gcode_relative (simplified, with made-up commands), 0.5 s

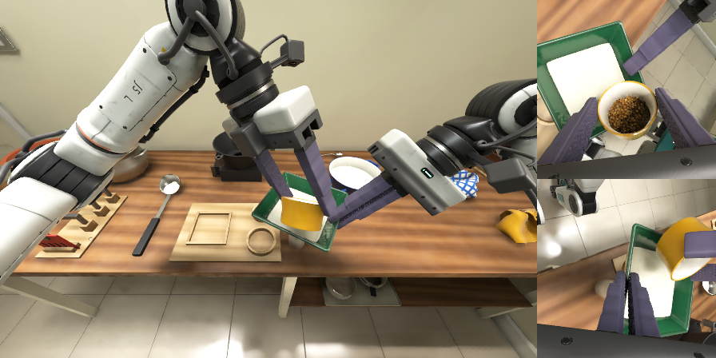R 357 -132 202, -4 61 -79, 42 73 54, 6. L 353 -61 260, -14 -45 -88, -63 -65 43, 77. Base. Head 0 42. Camera 154 0 487, 74 0 -67, 0 -100 0

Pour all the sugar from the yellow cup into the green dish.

T1 G91 G1 X-0.1 Y-0.5 Z-0.4 A0.0 B0.0 C0.0 S0.4
T2 G91 G1 X8.0 Y-5.5 Z-8.9 A3.8 B16.1 C7.3 S66.9
